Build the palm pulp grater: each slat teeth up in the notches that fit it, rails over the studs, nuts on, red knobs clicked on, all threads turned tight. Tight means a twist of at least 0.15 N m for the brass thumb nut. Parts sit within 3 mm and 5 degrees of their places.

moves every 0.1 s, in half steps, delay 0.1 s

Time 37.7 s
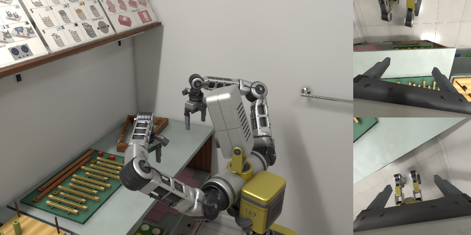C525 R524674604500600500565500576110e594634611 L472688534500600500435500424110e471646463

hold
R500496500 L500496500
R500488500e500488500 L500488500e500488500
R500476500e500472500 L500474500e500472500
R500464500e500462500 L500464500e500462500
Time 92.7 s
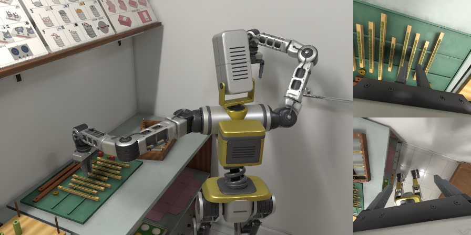C525 R595634660500600500600500508110e649594615 L396719563501600501461501408021e454659522

L484540484
L495528497
L500514500
hold
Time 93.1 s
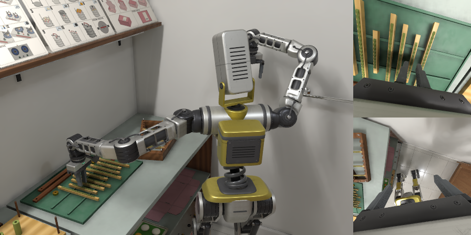C525 R595634660500600500600500508110e649594615 L392727560500600500460500408021e453660523

hold
L500500500
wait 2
L498508503
L497516505
L498524503
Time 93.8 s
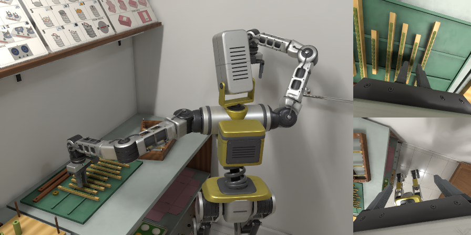C525 R595634660500600500600500508110e649594615 L392729560500600500460500408021e453661524

L497526501
L499522502
L500516500
L500508500
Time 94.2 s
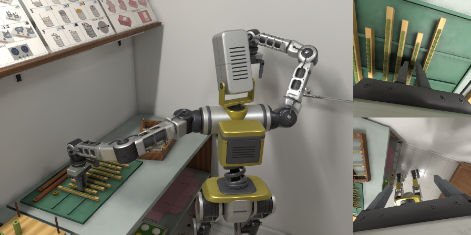C525 R595634660500600500600500508110e649594615 L392734560500600500460500408021e452662524

hold
hold
L500500500500500500479
hold
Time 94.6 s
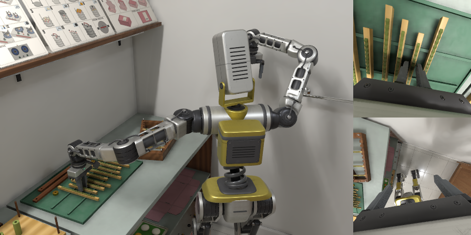C525 R595634660500600500600500508110e649594615 L392734560500600500460500408021e452663525

hold
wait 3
L500488500
L500476500
L502460504
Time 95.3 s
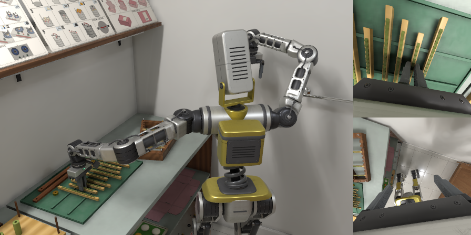C525 R595634660500600500600500508110e649594615 L392733560500600500460500408011e453662524

L508446510
L522438529500498500500e505484491
L537438550500496500500e503488495
L550454568498494499500
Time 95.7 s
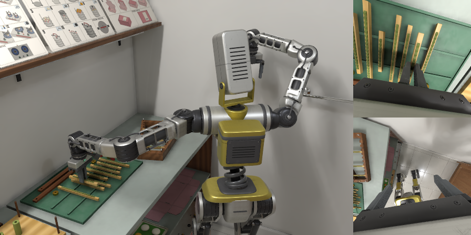C525 R595634660500600500600500508110e649594615 L394722564500600500461500408011e453659523

L559476577498494499500
L563492582501494498500
L563496582501494498500
L563500585501494498500e479506527
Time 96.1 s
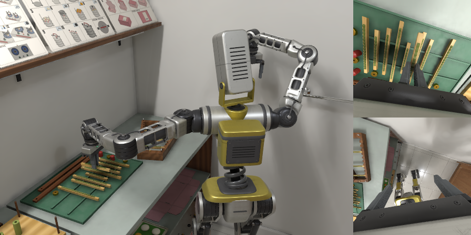C525 R595634660500600500600500508110e649594615 L406716580500600500465499406011e452657524

L563500585500492500500
L563500582500492500500
L563500582501492498500
L562500584503492499500
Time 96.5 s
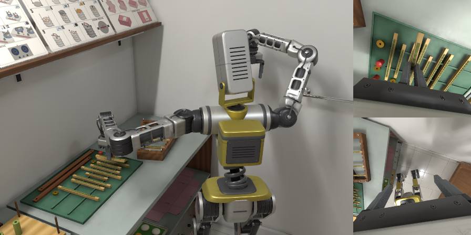C525 R595634660500600500600500508110e649594615 L420715598500600499470499405011e447657531

L562500584502492501500e470502559
L563500582500494500500
L563500582501494498500
L563500582501492498500
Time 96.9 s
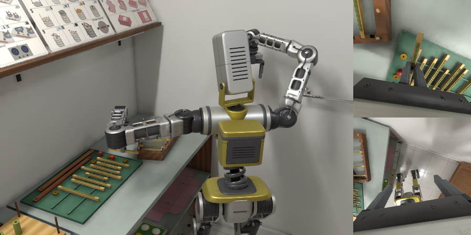C525 R595634660500600500600500508110e649594615 L434715616499600500475500403011e440656545

L563500585501492498500
L563500585500494500500
L562500584500494500500
L563500582502494501500
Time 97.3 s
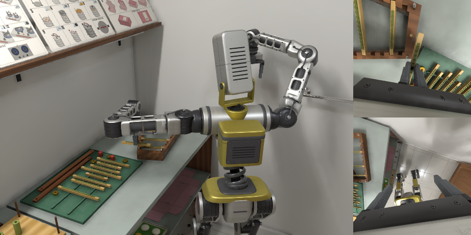C525 R595634660500600500600500508110e649594615 L448716635500600499481499402011e435654564

L561504581503494499500
L559512580501494498500e509494594
L555520572500496500500e517494589
L543532553e516500570
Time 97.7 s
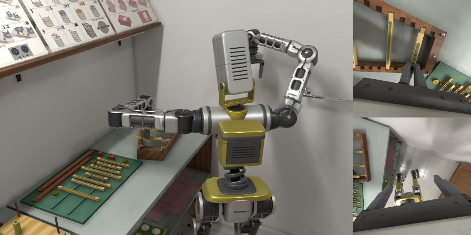C525 R595634660500600500600500508110e650594615 L463717655500600499486499401011e437653591

L526540534503498499500e511506544
L513534517
L503522507
L500510500500500500500
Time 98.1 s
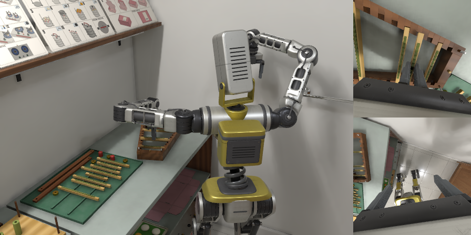C525 R595634660500600500600500508110e649594615 L469725661500600500487500401011e439654597

hold
L498500499
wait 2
L500500500
hold
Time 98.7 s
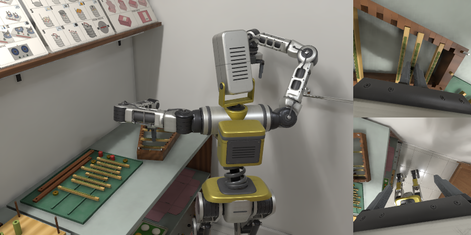C525 R595634660500600500600500508110e649594615 L468726661500600500487500401011e439654597

hold
L500502500
L501504503
L501504503
L500506500
L500508500
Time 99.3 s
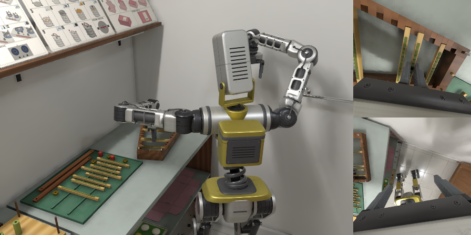C525 R595634660500600500600500508110e649594615 L468726662500600500487500401011e439654598

L500510500
L500510500
L500508500
L502508501
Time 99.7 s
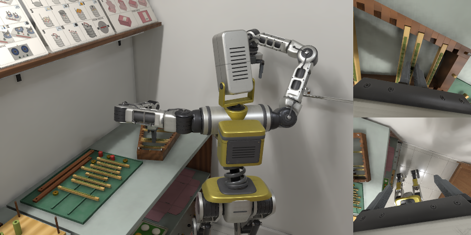C525 R595634660500600500600500508110e649594615 L468729662500600500487500401011e439655598

L502508501
L500506500
hold
hold
L500502500500500500510
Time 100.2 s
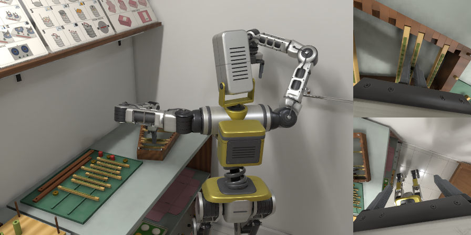C525 R595634660500600500600500508110e649594615 L468730662500600500487500401011e440655598

hold
hold
hold
L500494500
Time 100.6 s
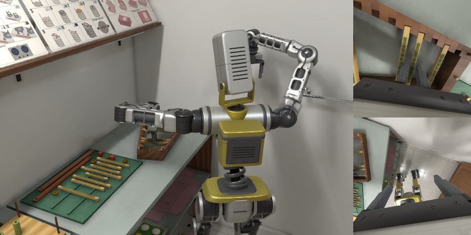C525 R595634660500600500600500508110e649594615 L468730662500600500487500401021e440655598

L500482500
L497466493
L490448485
L474444466500502500500
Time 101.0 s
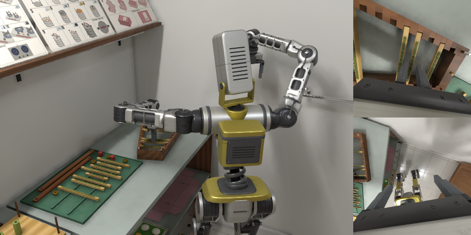C525 R595634660500600500600500508110e649594615 L467723660500600500487500401021e438654595

L456454441500504500500
L444470422500504500500
L438486414498506499500
L436496413497506501500
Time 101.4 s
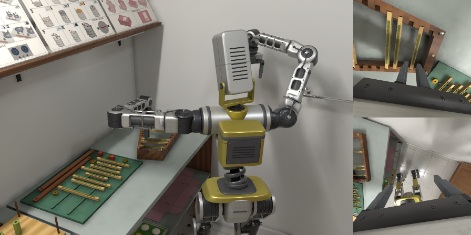C525 R595634660500600500600500508110e649594615 L456716645500600501483501401021e435654576

L438500414499506502500
L438500414500506500500
L436500413500506500500e521512403
L436500413498508499500e524514409
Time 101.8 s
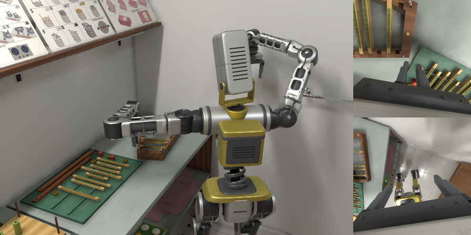C525 R595634660500600500600500508110e649594615 L442715625500600501479501402021e437655553

L439500412498508499500e530514415
L439500412499506502500
L438500414499506502500
L436500413497508501500
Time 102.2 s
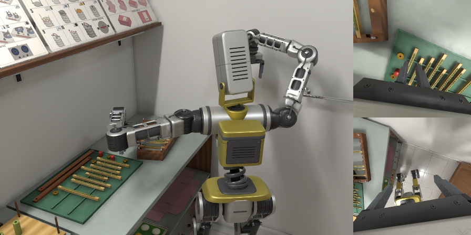C525 R595634660500600500600500508110e649594615 L430715608500600501474501403021e442657539

L436500413498508499500
L436500413500508500500e534502451
L436502413499508502500e532508458
L438500414499506502500
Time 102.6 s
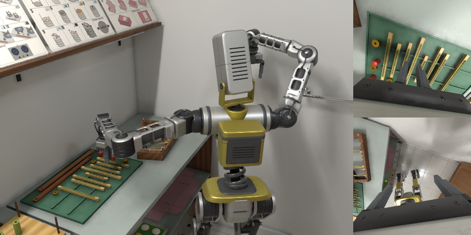C525 R595634660500600500600500508110e649594615 L416715589500600500468501405021e450657527

L438500414500506500500
L436502413500506500500
L436502413499506502500
L438510416499506502500
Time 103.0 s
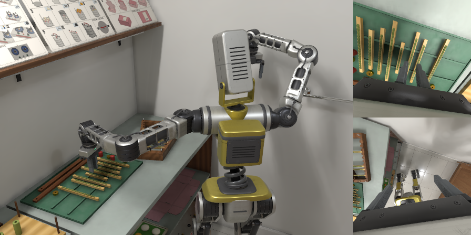C525 R595634660500600500600500508110e649594615 L400716567500600501463501407021e455657521

L441522420499506502500e499510502
L451534433e497518505
L467544454
L481544477
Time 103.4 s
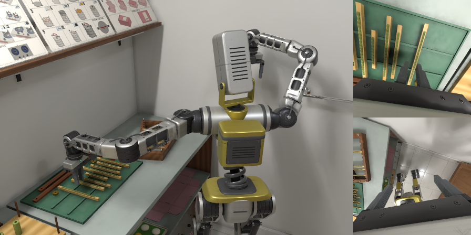C525 R595634660500600500600500508110e649594615 L390723553500600500461501408021e455660522

L492534493
L498518499
hold
L500500500500502500500
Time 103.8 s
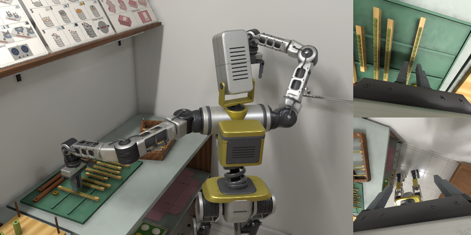C525 R595634660500600500600500508110e649594615 L389728552500600500461500408021e454661522

hold
hold
hold
L498508503
L497516505
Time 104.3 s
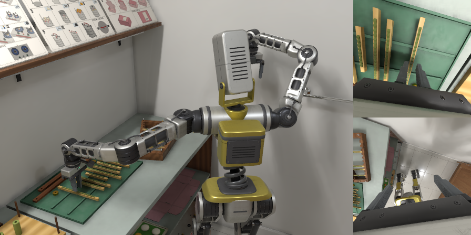C525 R595634660500600500600500508110e649594615 L389728552500600500460500408021e454662523

L498524503
L499528502
L500522500
L500514500
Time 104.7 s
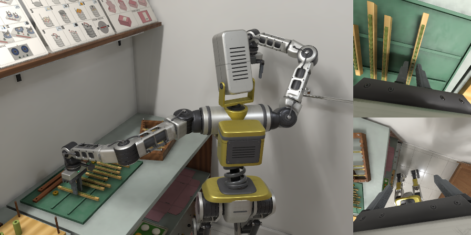C525 R595634660500600500600500508110e649594615 L388733552500600500460500408021e453663524

L500508500
hold
L500500500
L500500500500502500479
hold
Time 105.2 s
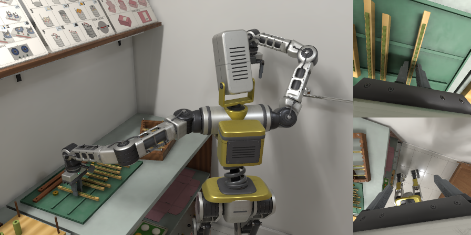C525 R595634660500600500600500508110e649594615 L388734552500600500460500408021e453664524

hold
hold
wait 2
L500488500
L502474501
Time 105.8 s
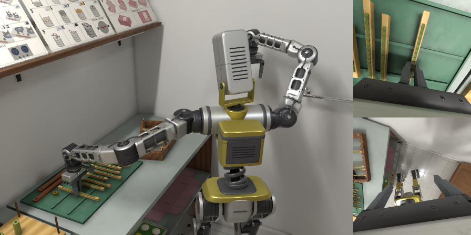C525 R595634660500600500600500508110e649594615 L388733553500600500459500409011e453663524

L503456502
L505444510500504500500
L519438535500516500500
L532440559500526500500
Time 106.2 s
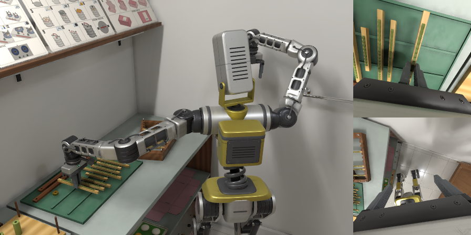C525 R595634660500600500600500508110e649594615 L389724554500600500457500410011e454660523

L543456577498534499500
L547476589499538497500e491500511
L549492593501540498500
L551498594500544500500
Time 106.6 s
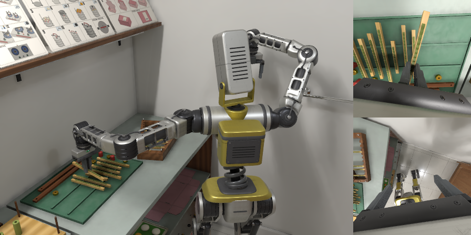C525 R595634660500600500600500508110e649594615 L400716574500600500432500427011e452657524

L551500594500546500500
L551500594501548498500
L549500593501550498500
L549500590500550500500e470504550
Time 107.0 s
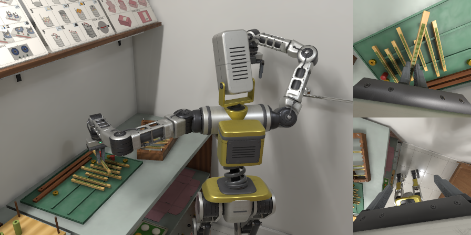C525 R595634660500600500600500508110e649594615 L410715593500600500412500452011e448656530

L549500590500550500500
L547500589501550498500
L547502584501550498500
L546500583502550501500
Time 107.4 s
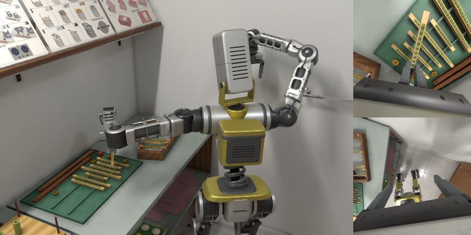C525 R595634660500600500600500508110e650594615 L421716612500600499401500489011e441656541

L546498583502550501500
L546498583500550500500
L544500582500550500500
L544500582500550500500
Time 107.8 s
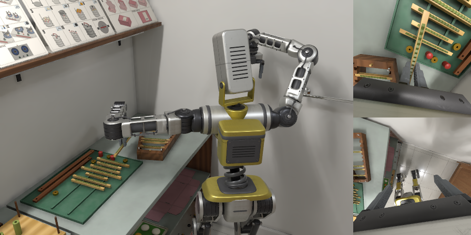C525 R595634660500600500600500508110e650594615 L431715630500600500404500528011e436654557

L546500583501550498500
L546500586501550498500
L546500586500550500500
L546500586502550501500
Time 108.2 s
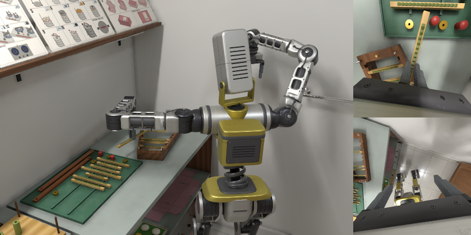C525 R595634660500600500600500508110e650594615 L441716649501600499421501562011e435653575

L548498587502550501500
L548498587500550500500
Re500502500 L549500590500550500500e532494594
L549500593502548501500
